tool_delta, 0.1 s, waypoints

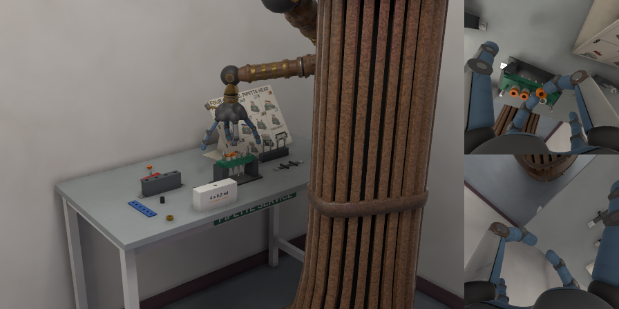R 493 740 2277, 0 100 0, -62 0 79, 32, tips 0 -25 163, 146 0 157, 0 26 163, -146 0 157. L -11 765 2160, -1 100 1, -28 -1 96, 16, tips 0 18 162, 116 0 177, 1 -18 162, -116 0 177. Base. Camera 909, 0 35 94, 100 1 0

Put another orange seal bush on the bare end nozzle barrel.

R500500500500501500499t500500500i499500500m500500500r499500500 L470474497501500505486t500496498i500500500m499506495r500500500 B500500500
